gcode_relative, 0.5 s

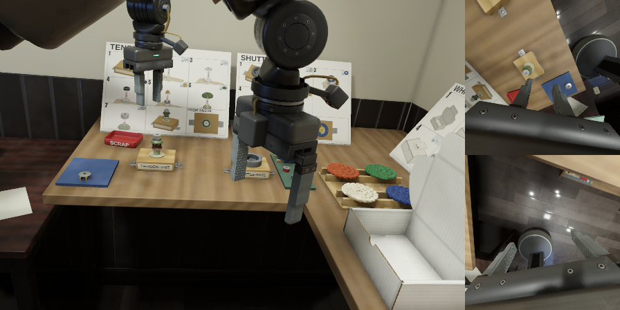R 566 -238 217, 0 0 -100, 0 -100 0, 110. L 600 248 205, 0 0 -100, -95 -32 0, 40. Camera 268 -554 462, 55 73 -41, 82 -56 10

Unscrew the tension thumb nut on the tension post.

T2 G91 G1 X16.6 Y16.9 Z-16.5 A0.0 B-0.1 C-52.9 S39.9
